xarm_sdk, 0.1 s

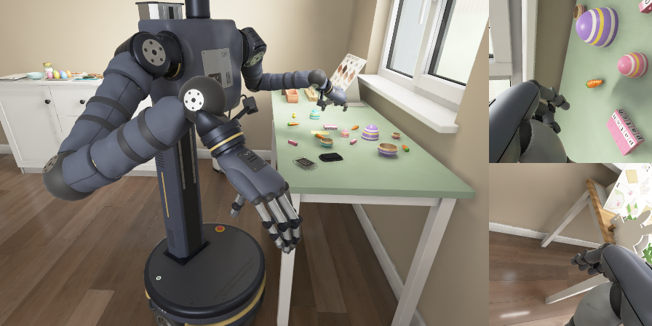R 509 -353 168, 0 0 -100, 100 0 0, 96, tips 15 -12 123, 21 106 124, 4 106 125, -13 107 122, -28 104 102. L 276 620 104, -32 58 -75, -88 -48 0, 55, tips 15 1 125, 15 -94 126, 6 -43 74, -10 -41 66, -21 -39 59. Base. Camera 715 -688 472, -53 73 -44, 81 59 0
right.set_servo_cartesian([509.1, -353.1, 167.6, -180.0, 0.0, 90.0])
right.set_gripper_position(850)
right.move_thumb(14.9, -12.0, 123.1)
right.move_index(21.1, 105.6, 124.2)
right.move_middle(3.9, 106.3, 125.3)
right.move_ring(-12.5, 106.7, 121.6)
right.move_little(-28.2, 104.3, 102.2)
left.set_servo_cartesian([276.3, 619.8, 103.7, 179.8, 41.4, -61.5])
left.set_gripper_position(483)
left.move_thumb(15.3, 0.8, 124.6)
left.move_index(15.0, -94.5, 125.6)
left.move_middle(6.2, -43.2, 74.3)
left.move_ring(-9.9, -40.7, 66.1)
left.move_little(-21.1, -38.8, 59.4)
base.move(0.0, 0.0, 0.0)

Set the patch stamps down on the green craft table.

right.set_servo_cartesian([509.1, -353.2, 167.6, -180.0, 0.0, 90.0])
left.set_servo_cartesian([272.7, 621.6, 107.6, 179.9, 41.5, -61.5])
left.move_thumb(14.8, 0.2, 124.6)
left.move_index(14.6, -94.5, 125.6)
left.move_middle(6.2, -43.6, 73.7)
left.move_ring(-9.9, -40.7, 65.7)
left.move_little(-21.4, -39.5, 58.7)
